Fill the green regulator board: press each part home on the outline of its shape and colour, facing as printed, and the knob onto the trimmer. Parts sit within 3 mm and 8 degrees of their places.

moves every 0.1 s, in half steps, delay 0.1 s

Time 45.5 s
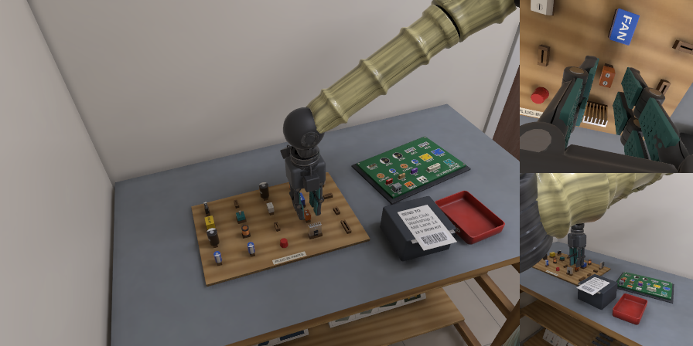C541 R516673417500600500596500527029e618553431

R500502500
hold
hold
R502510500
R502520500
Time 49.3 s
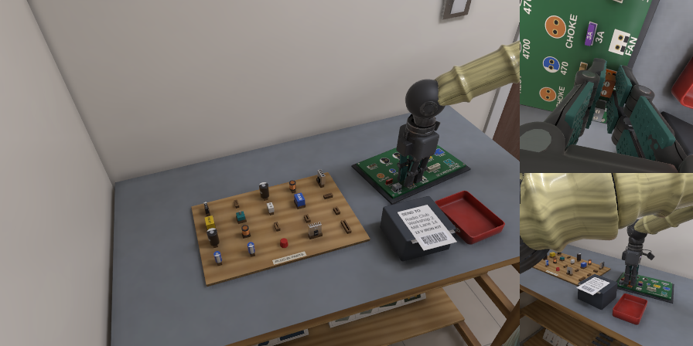C541 R585676442500600500543500410013e687561418

R500524500
R500526500
hold
hold
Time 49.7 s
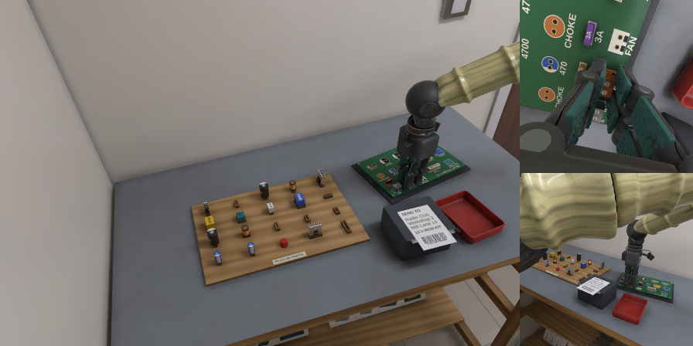C541 R585676442500600500543500410013e687560418

R500516500500498500500
R500508500500494500500
R500506500498492500500
R500506500500494500500
R498508500
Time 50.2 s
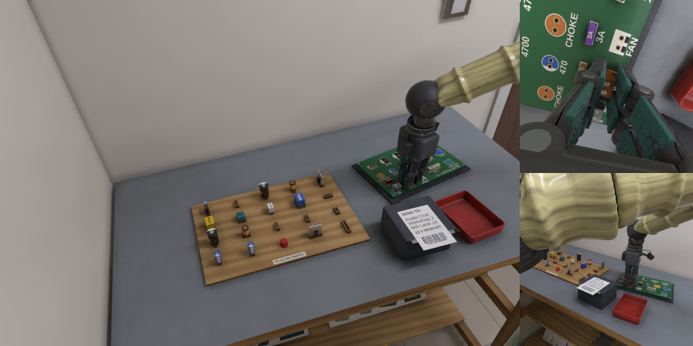C541 R585676442500600499547500412013e687560418

R498510500500498500500
hold
R500512500
Re502510502
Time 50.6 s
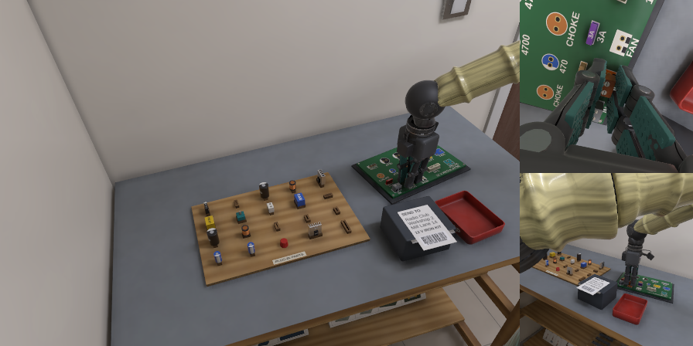C541 R585676442500600500548500412013e687560418

hold
hold
R500508500500504500500
R500506500500508500500
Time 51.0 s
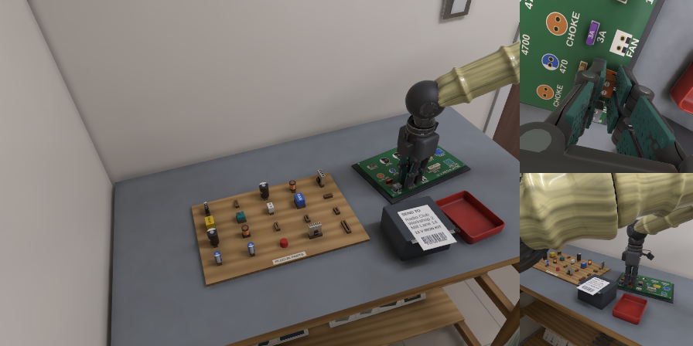C541 R585676442500600500548500412013e688561418

R500506500500510500500
R500506500500510500500
R498506500500510500500
R498506500500510500500
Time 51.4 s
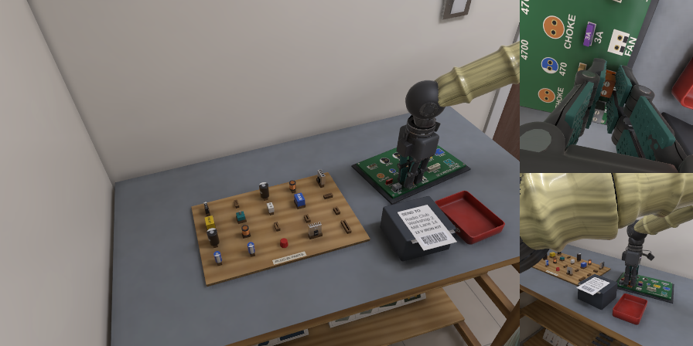C541 R585676442500600500542500409013e687561418

R498508500
R498510500
hold
hold
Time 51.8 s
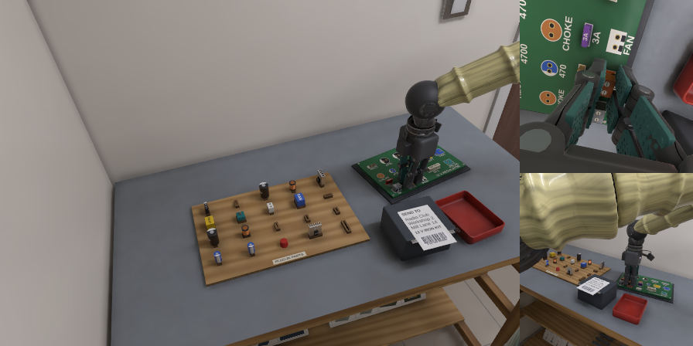C541 R585676442500600500539500408013e687560418

R500504500
R500498500
R498494500
R498490500
R498492500
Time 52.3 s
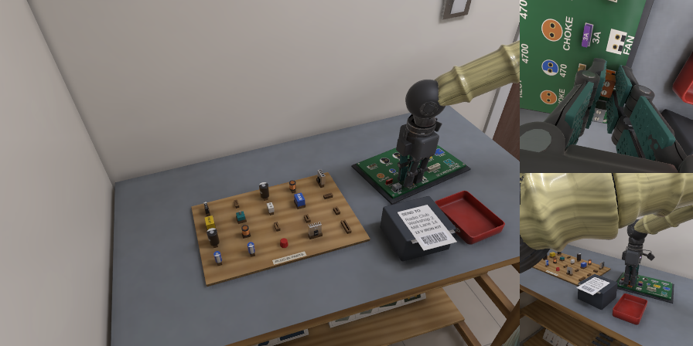C541 R585675442500600500538500408013e688560418

hold
hold
hold
R500504498500494500500e502508500
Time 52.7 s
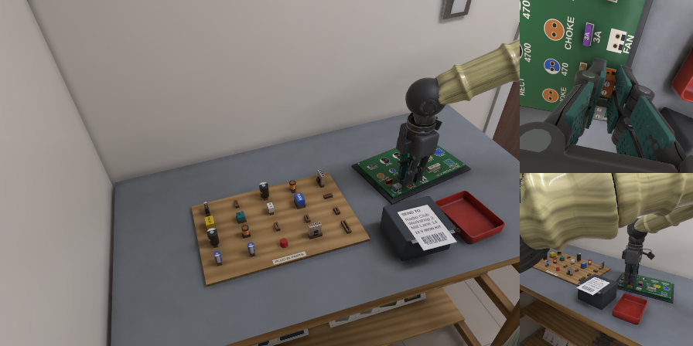C541 R585675442500600500538500408013e688560418

R502508498500488500500e504510501
R502512500e500506502
R500514500e493506505
R500518498
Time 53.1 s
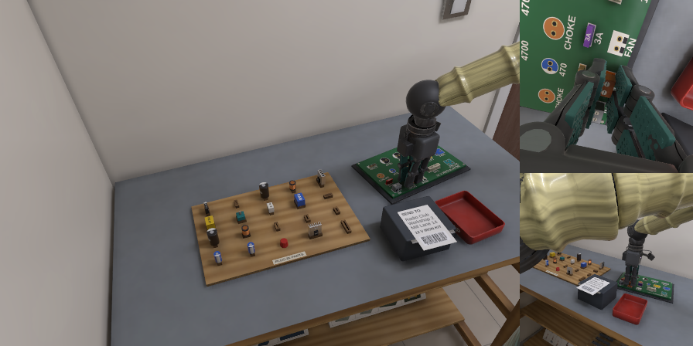C541 R585676442500600500543500410013e688561418

R500522498
R500520500
R500514500
hold
hold
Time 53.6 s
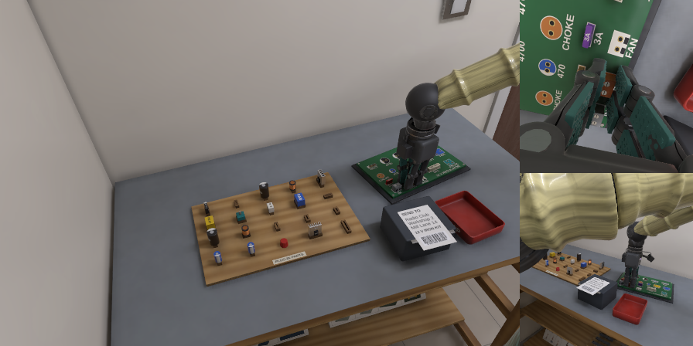C541 R585678442500600500543500410013e687561418

R500506500500500500504
R500502500500500500510
R500500500500500500508
R500494498
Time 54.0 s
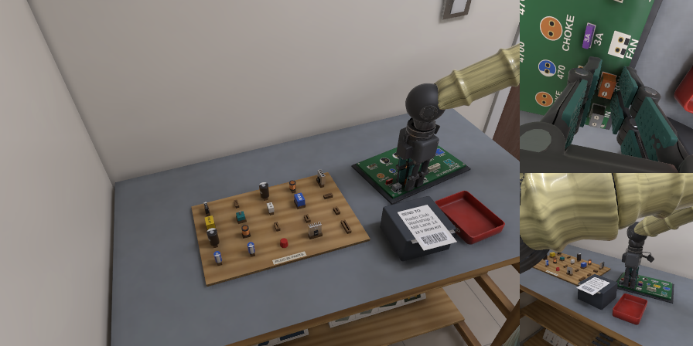C541 R585678443500600500543500410021e687561418

R500482498
R494470497500498498500
R470458495500488498500
R439452490500474500500e453472514
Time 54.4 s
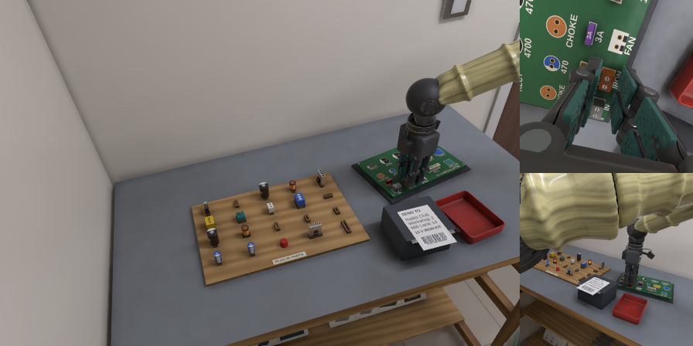C541 R583672442500600500547500412021e686558418

R404464482500460500500e416466529
R380482478498448500503e382466539
R368494478498444500500e364474540
R364498475500442500504e367484535
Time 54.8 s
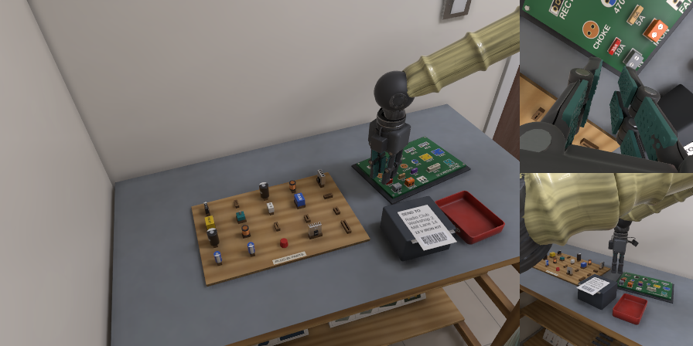C541 R559667438501600500575499434024e663551425

R366500476500442502500e368494529
R366500476500442502500e373498521
R366500476500444502500e376506516
R364500475500442502503e376512512
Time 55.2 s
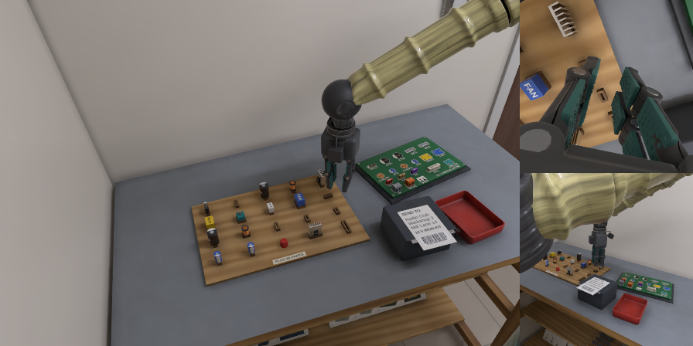C541 R530667432501600500596499471026e634550430

R368502476500442502500e381516507
R372504477500444502500e386522501
R386508481502452502500e399524497
R407512485502462502500e419526497
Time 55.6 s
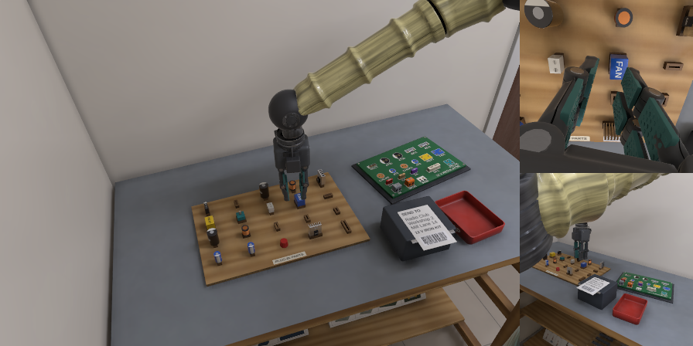C541 R503668427501600500599499512029e609555430

R437518489500472502500
R461520493500482502500
R480518499502492502500
R494516501
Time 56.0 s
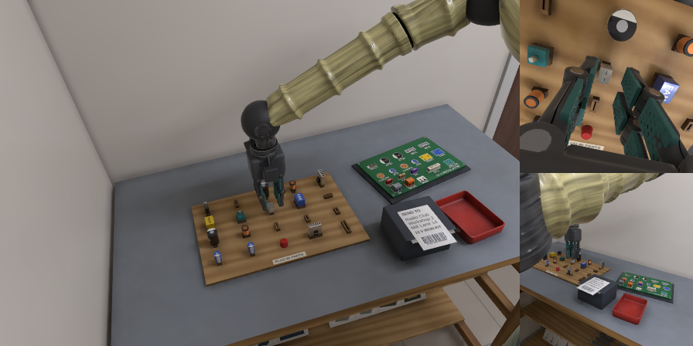C541 R493672425501600500596499527029e599559429

hold
R500502500500500500500
R500500500
hold
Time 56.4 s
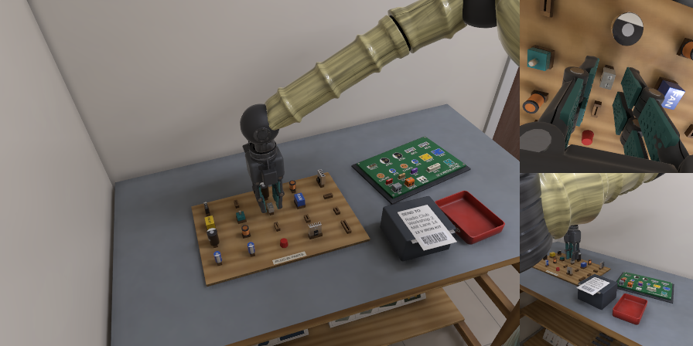C541 R492673425500600500596500527029e598559430

hold
hold
R502500500
hold
hold
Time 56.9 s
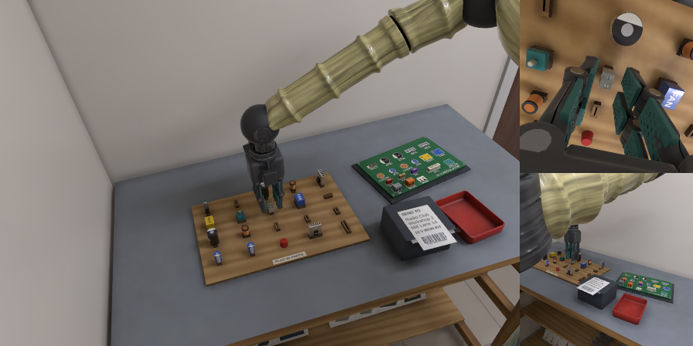C541 R493673425500600500596500527029e599559430

hold
R500510500
R502518500
R502520500
R500514500500500500478e501514504
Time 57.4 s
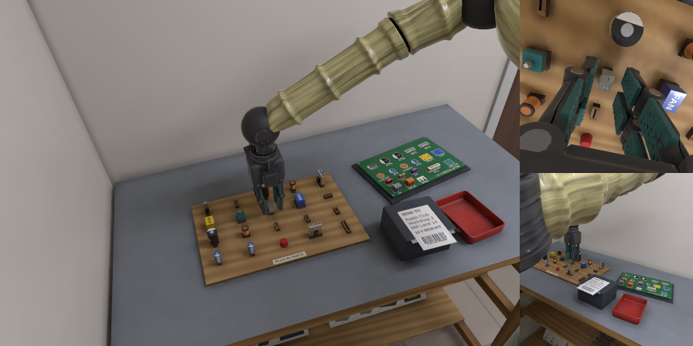C541 R493676425500600500596500527029e598561430

Re502508502
hold
hold
hold
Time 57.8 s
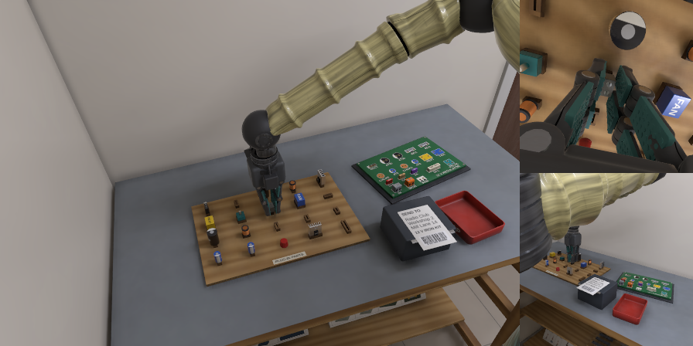C541 R493677425500600500596500527013e598562430

R500486500
R504468501500498500500
R526448504500488500500e540478503
R553438509500474500500
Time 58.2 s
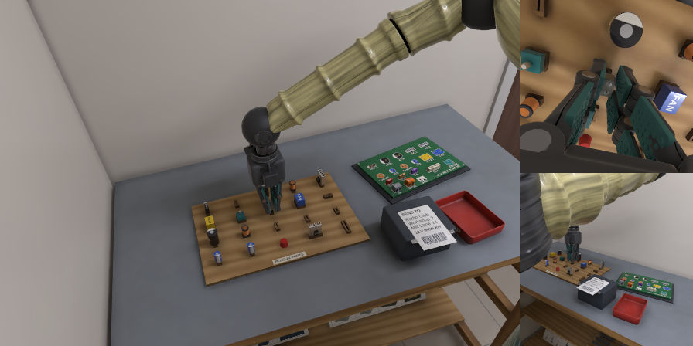C541 R494672426500600500596500529013e602558430

R588452517498458500500
R615472525498444500500e624494510
R628490525498436498500e638508509
R633498526498434498500e637516503
